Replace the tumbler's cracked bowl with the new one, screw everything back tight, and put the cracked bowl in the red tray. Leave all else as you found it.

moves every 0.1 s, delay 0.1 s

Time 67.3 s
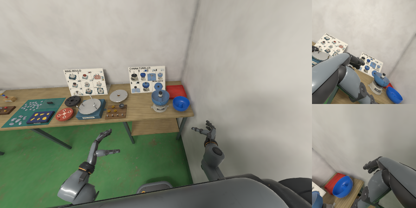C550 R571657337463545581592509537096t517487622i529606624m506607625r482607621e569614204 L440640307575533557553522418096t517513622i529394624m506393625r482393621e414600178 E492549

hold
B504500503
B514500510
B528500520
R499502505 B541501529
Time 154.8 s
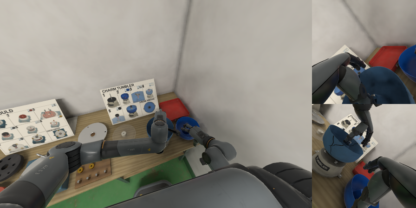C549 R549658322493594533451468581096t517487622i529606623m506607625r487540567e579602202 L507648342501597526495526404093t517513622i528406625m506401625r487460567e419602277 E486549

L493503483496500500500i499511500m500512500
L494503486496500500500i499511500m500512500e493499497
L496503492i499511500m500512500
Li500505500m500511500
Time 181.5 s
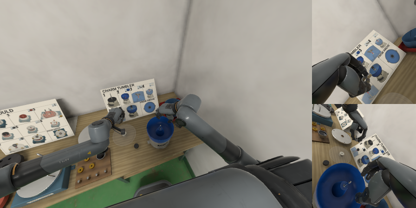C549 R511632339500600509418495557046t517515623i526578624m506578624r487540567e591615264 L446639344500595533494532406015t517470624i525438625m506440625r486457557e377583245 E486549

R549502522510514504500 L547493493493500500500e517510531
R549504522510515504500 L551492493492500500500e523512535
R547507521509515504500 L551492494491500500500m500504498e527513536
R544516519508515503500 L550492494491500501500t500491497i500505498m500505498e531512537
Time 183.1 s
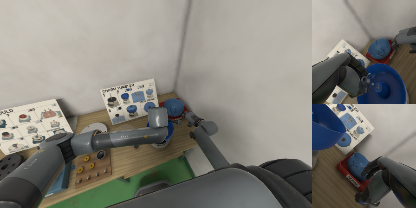C549 R553667355500595532461471587046t517515623i526578624m506578624r487540567e579620232 L505633334500600500495500400015t517470623i525438625m506440625r486457557e416595283 E486549

L500515500
L500518500
L500515500
L500511500
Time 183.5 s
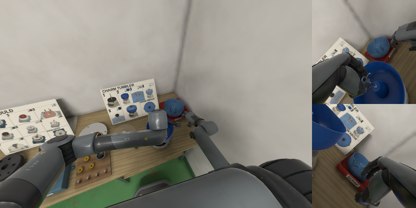C549 R553667355500595532461471587046t517515623i526578624m506578624r487540567e579620232 L505639335500600500495500400015t517470623i525438625m506440625r486457557e416597281 E486549

L499510500
L500513500
L500516500
L500518499
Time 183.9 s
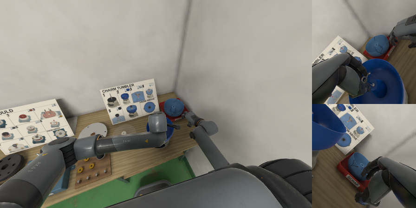C549 R553667355500595532461471587046t517515623i526578624m506578624r487540567e579620232 L505644335500600500495500400015t517470623i525438625m506440625r486457557e416598280 E486549

L499518500e500502497
L499515500e499501498
L500510500
L500506499
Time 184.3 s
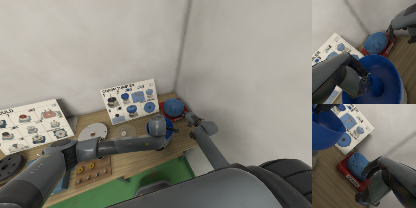C549 R553667355500595532461471587046t517515623i526578624m506578624r487540567e579620232 L504651335500600500495500400015t517470623i525438625m506440625r486457557e417600279 E486549

Lt499493498m500503499
hold
hold
L500500500500502500500
L500500500500507499500
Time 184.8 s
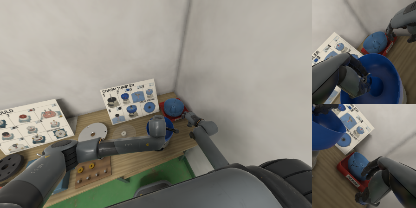C549 R553667355500595532461471587046t517515623i526578624m506578624r487540567e579620232 L505652335500600500494500400015t516470623i525438625m506440625r486457557e417600279 E486549

L500500500500518499500
L500500500500529500500
L500500500500534500500e478477506
L499500500500534499500t501492499i500505499
